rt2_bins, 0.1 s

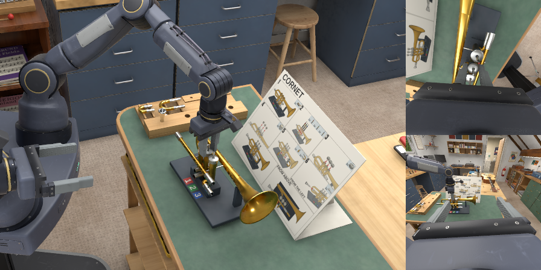R 292 -263 398, 86 48 -15, 50 -86 13, 110. L 547 83 157, 0 0 -100, -75 -67 0, 27. Base. Camera 542 -982 1130, -1 76 -65, 99 7 7

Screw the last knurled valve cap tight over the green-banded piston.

0 128 128 128 128 128 128 0 128 128 128 128 128 88 215 128 128 128
